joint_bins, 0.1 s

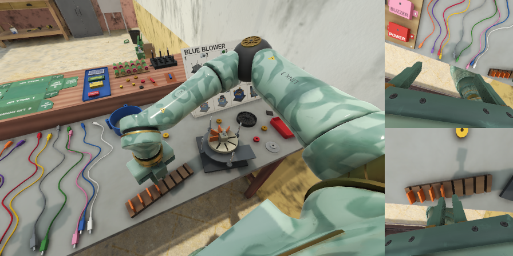R joints 102 22 -109 118 -120 87 59, 372 -56 84, -1 -1 -100, 19 -98 0, 16. L joints 110 64 -80 105 154 -139 96, 448 347 292, 0 0 -100, 0 -100 0, 110. Torso joints 308. Base. Head -31 47. Camera 146 -40 524, 58 -35 -73, -51 -86 0

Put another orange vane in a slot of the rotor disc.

125 125 128 126 126 128 134 37 128 128 128 128 128 128 128 255 128 128 128 128 128 128
